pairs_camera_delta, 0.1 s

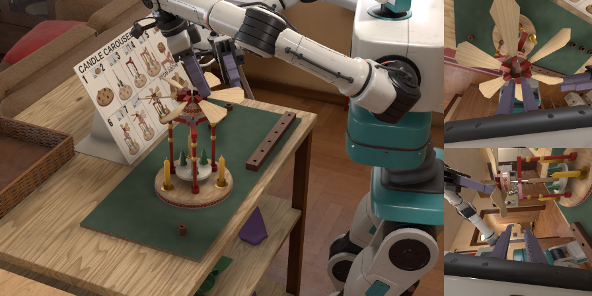R 38 -164 1927, 16 56 -81, 20 79 58, 32. L -43 -140 1758, 38 77 52, -8 -53 85, 16. Base. Camera 1109, 0 -85 -53

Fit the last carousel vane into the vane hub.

R: position x=+6 y=-18 z=+26 grip=+28 | L: position x=+1 y=-5 z=-3
